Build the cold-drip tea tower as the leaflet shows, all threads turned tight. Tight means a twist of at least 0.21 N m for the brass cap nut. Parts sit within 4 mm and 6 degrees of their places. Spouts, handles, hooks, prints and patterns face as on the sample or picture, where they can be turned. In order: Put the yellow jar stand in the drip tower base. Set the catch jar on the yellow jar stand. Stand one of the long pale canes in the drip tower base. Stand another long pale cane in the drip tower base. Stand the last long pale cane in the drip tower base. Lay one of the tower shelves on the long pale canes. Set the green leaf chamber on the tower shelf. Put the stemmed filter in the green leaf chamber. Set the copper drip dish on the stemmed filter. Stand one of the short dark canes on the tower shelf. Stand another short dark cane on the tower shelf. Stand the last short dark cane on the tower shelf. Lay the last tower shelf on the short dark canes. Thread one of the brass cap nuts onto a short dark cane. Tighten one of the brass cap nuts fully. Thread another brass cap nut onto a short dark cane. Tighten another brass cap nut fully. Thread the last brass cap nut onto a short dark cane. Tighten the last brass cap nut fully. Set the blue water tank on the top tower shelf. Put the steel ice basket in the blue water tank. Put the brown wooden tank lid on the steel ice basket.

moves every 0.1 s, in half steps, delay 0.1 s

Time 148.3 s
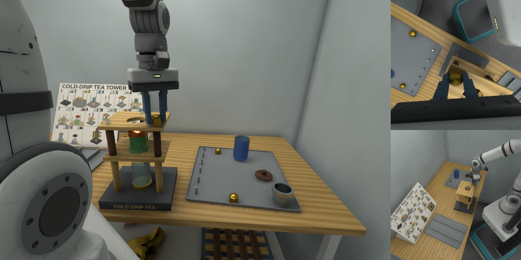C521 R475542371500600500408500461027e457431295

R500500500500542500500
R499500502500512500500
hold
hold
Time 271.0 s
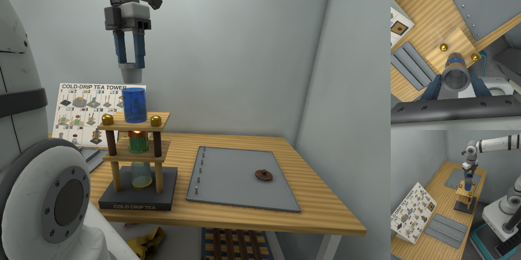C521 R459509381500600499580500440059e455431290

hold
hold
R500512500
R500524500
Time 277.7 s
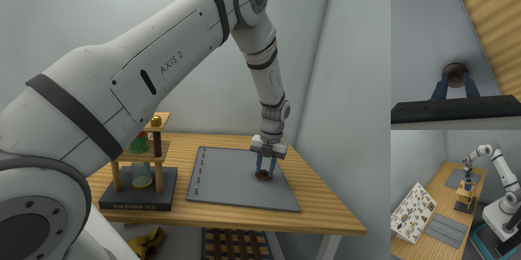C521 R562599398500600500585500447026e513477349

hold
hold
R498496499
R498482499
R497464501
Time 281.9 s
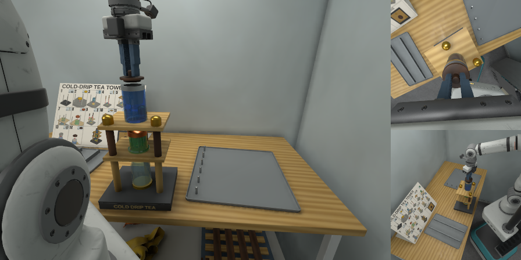C521 R459515381500600499589500455016e455431291

R500512500
hold
hold
R500500500500500500512
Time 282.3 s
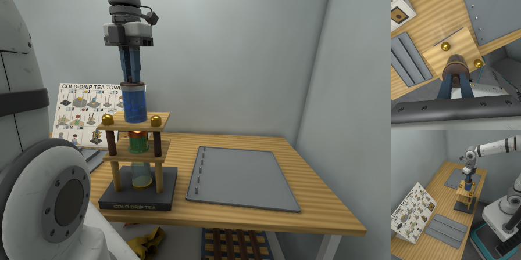C521 R459518381500600500589500455016e455431292

hold
hold
hold
R500498500
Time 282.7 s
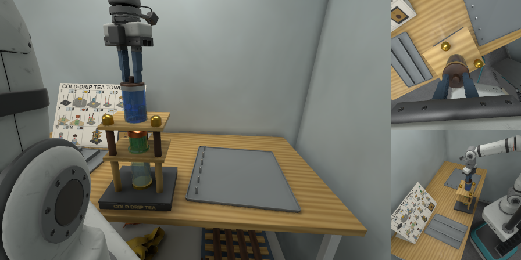C521 R459518381500600500589500455028e455431292

R500486500
R500472500500500500532
R500454500
R500440500
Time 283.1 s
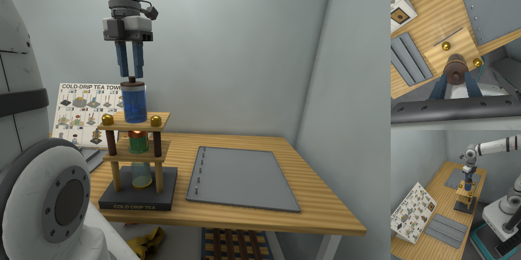C521 R459514381500600499589500455041e455431291

R500440500
R500448500
R500464500
R500478500
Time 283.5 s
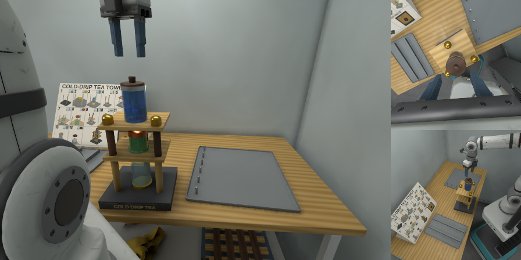C521 R459501381500600500589500455060e455431289

R500488500
hold
hold
hold
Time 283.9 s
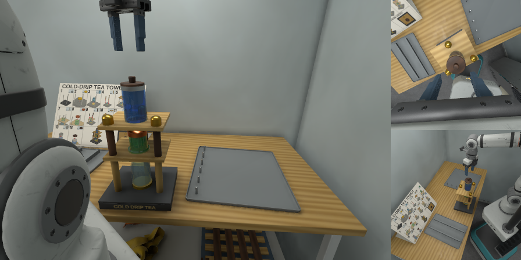C521 R459499381500600500589500455060e455431288

hold
hold
hold
hold
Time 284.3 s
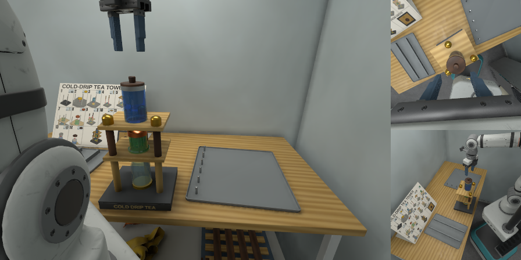C521 R459499381500600500589500455060e455431288

hold
hold
hold
hold
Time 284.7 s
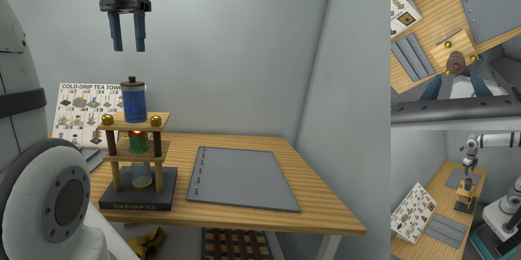C521 R459499381500600500589500455060e455431288

done
